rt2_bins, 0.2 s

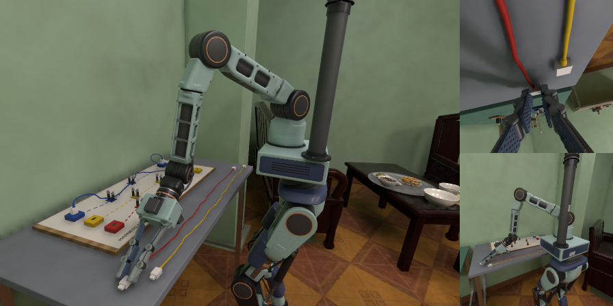R 294 544 30, -1 81 -59, -100 -3 -2, 17. Base. Camera -54 883 456, 31 -90 -29, -94 -34 4

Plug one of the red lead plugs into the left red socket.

0 130 125 149 116 118 139 255 128 128 128
